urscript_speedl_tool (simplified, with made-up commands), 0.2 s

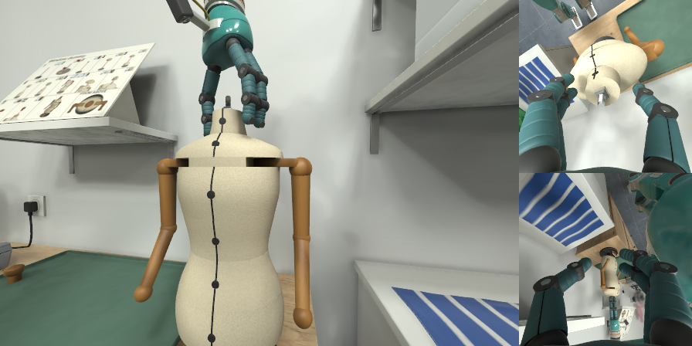R 362 -81 -52, -40 86 31, -64 -2 -77, 39, tips 0 -29 145, 12 27 147, -12 27 147. L -48 -73 264, 2 100 -1, -76 3 65, 86, tips 0 50 151, 12 -53 151, -12 -51 151. Base. Head 10 2. Camera 1114, 0 3 100, 100 0 0

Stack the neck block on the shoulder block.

right: speedl(in_tool([0.000, 0.000, 0.000, 0.00, 0.00, 0.00]), a=5)
right: rq_move(175)
right: set_thumb([0.000, 0.000, 0.000])
right: set_index([0.000, 0.000, 0.000])
right: set_middle([0.000, 0.000, 0.000])
left: speedl(in_tool([0.000, 0.000, 0.000, 0.00, 0.00, 0.00]), a=5)
left: rq_move(0)
left: set_thumb([0.000, 0.019, -0.004])
left: set_index([0.000, -0.027, -0.009])
left: set_middle([0.000, -0.026, -0.007])
set_base([0.000, 0.000, 0.00])
set_head([0.00, 0.00])
